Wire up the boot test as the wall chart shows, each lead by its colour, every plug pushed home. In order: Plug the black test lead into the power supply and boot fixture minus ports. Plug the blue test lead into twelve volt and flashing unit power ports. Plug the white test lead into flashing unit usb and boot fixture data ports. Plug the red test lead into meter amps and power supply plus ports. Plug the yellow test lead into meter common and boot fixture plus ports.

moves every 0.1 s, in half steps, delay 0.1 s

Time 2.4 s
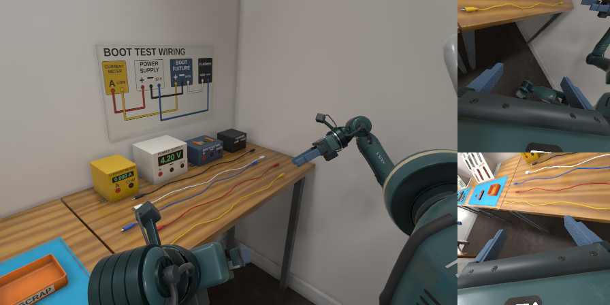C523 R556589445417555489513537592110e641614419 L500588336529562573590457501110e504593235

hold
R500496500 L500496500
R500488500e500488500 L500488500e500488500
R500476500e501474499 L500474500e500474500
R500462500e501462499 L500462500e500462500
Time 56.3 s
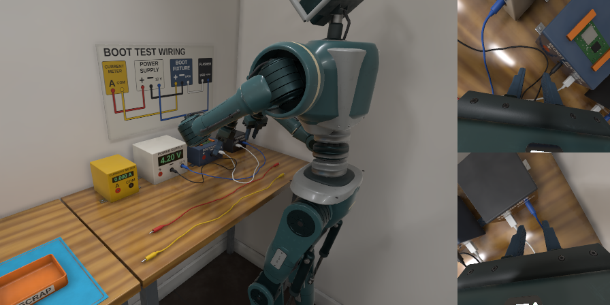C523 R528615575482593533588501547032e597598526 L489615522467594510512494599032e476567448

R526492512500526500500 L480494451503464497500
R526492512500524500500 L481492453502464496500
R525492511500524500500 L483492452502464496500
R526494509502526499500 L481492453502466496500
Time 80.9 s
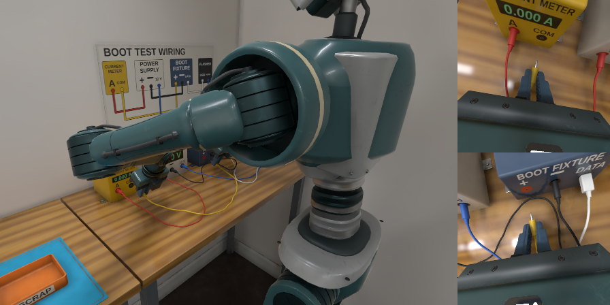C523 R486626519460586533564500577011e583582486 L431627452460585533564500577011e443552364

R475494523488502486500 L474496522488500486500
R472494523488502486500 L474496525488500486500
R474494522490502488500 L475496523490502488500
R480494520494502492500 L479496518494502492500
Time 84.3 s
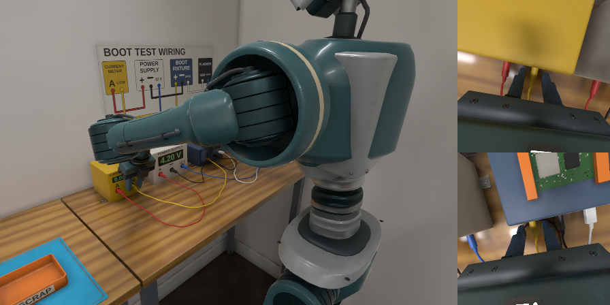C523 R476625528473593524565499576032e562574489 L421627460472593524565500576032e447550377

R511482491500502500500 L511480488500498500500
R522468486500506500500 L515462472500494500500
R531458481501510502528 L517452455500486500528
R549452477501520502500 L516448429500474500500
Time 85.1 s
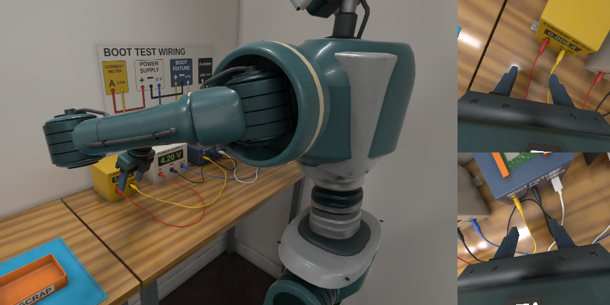C523 R493610520478593530582500557060e576577491 L426611438466593516541500591060e439543358

R557470478502530499500 L507468424499470498500
R532484489500518500500 L504482455499482498500
R512494498500508500500
L502500499498498501500
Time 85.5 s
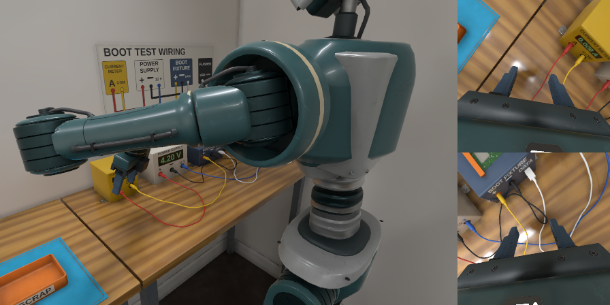C523 R503605517484593534591500542060e583579490 L428605424464593509524499597060e438540345

hold
hold
hold
hold
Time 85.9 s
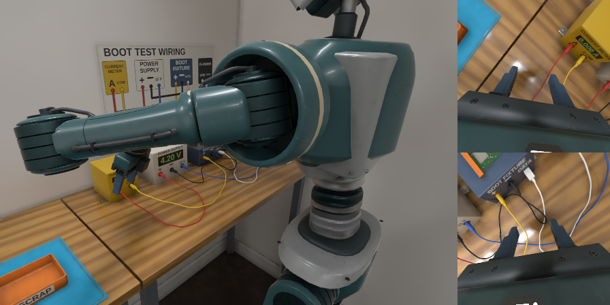C523 R503605517484593534591500541060e582579490 L428605424463593509524500597060e438540346

hold
hold
hold
hold
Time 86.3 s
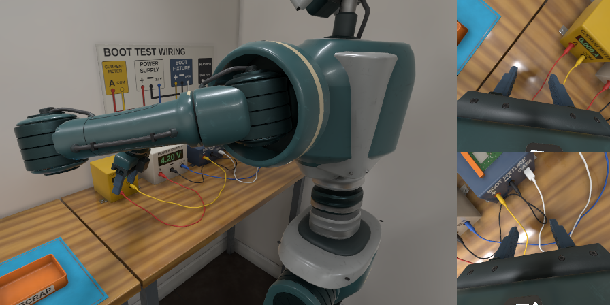C523 R503605517484593534591500541060e582579490 L428605424463593509524500597060e438540346

hold
hold
hold
hold
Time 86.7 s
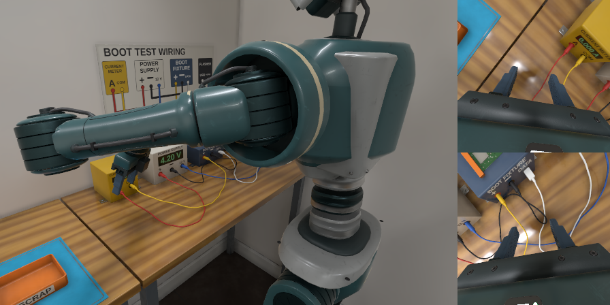C523 R503605517484593534591500542060e582579490 L428605424463593509524500597060e438540346

done
